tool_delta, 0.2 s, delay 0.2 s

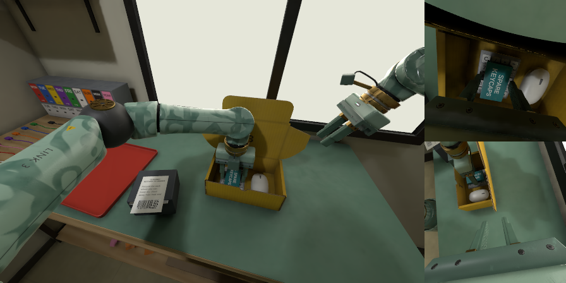R 318 270 363, -47 88 11, 23 0 97, 30. L 70 425 352, 1 100 -1, 97 -1 -23, 59. Base. Head 14 38. Camera 457, 0 62 79, 100 0 0

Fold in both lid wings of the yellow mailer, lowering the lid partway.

R500500500 L499499461 B500500500
